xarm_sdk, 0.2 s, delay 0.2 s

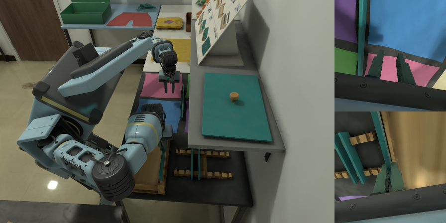R 443 -110 106, 18 -3 -98, -98 -6 -17, 7. L 416 293 99, 0 1 -100, -100 -5 0, 26. Base. Camera 563 -700 910, -12 71 -70, 99 14 -3
right.set_servo_cartesian([443.2, -109.9, 106.3, -170.0, -2.4, -86.8])
right.set_gripper_position(53)
left.set_servo_cartesian([416.0, 293.5, 98.8, 179.9, 0.6, -87.2])
left.set_gripper_position(200)
base.move(0.0, 0.0, 0.0)

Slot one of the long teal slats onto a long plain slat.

right.set_servo_cartesian([443.0, -107.6, 106.2, -170.1, -2.4, -86.6])
right.set_gripper_position(0)
left.set_servo_cartesian([415.9, 293.5, 98.8, 180.0, 0.6, -87.2])
